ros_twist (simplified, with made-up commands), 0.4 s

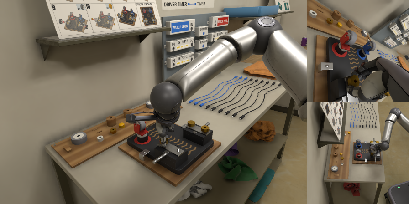R 449 -222 76, 0 0 -100, 34 -94 0, 19, tips 11 23 104, 20 54 105, 5 55 105, -8 36 47. Base. Camera 247 249 426, 40 -82 -40, -91 -42 -5

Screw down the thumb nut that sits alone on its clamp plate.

twist: {linear: {x: 0.001, y: 0.000, z: -0.001}, angular: {x: 0.00, y: 0.00, z: 0.00}}
gripper: {position: 0.030}
thumb: {thumb_x: -0.005, thumb_y: -0.032, thumb_z: 0.004}
index: {index_x: 0.001, index_y: 0.021, index_z: 0.003}
middle: {middle_x: 0.000, middle_y: 0.023, middle_z: 0.004}
ring: {ring_x: 0.000, ring_y: 0.000, ring_z: 0.003}
cmd_vel: {linear: {x: 0.000, y: 0.000}, angular: {z: 0.000}}
